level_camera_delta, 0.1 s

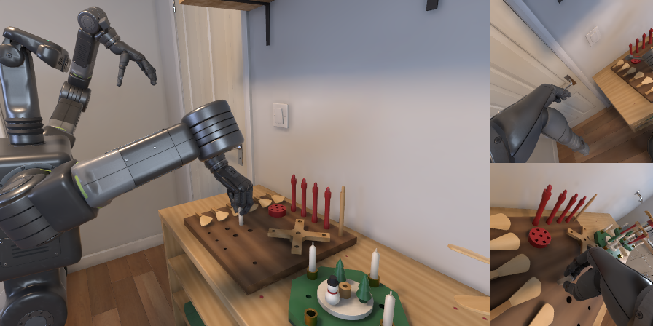R -28 366 788, 0 100 0, 88 0 -48, 6, tips 15 34 124, 24 55 126, 6 55 125, -10 40 64, -21 39 58. L -377 -15 1046, 0 100 0, -86 0 -52, 96, tips 15 12 123, 21 -106 124, 4 -106 125, -13 -107 122, -28 -104 102. Base. Camera 437, -1 27 96, 100 4 0

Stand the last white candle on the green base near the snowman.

R499492500500500500494t501512497i499495498m499495498r500500497l501500497 L500500500 B500500500
